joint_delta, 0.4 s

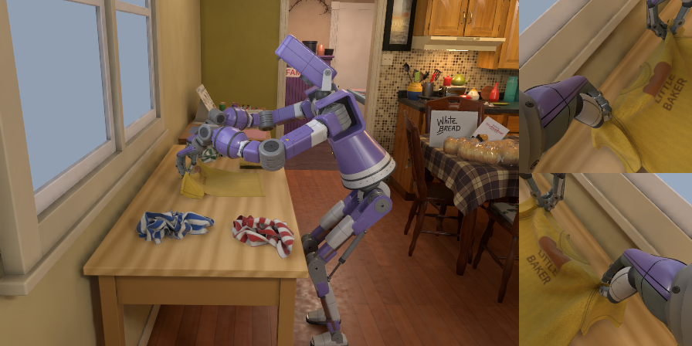R joints 92 31 -57 78 53 -62 12, 674 -127 894, 7 0 -100, 90 43 6, 0, tips 16 43 122, 21 58 125, 5 58 124, -13 55 122. L joints 91 31 -55 78 52 -63 12, 674 128 897, 7 0 -100, -91 42 -6, 0, tips 18 -46 122, 22 -59 126, 5 -52 123, -12 -51 122. Torso joints 391. Base. Camera 407 1866 1450, -2 -95 -30, -100 1 2

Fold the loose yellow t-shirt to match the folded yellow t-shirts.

R538536511594466483548499t500510496i500492497m500498499r500501500 L530538510595464495549500t503465478i498527486m500508496r500500500 B500500500
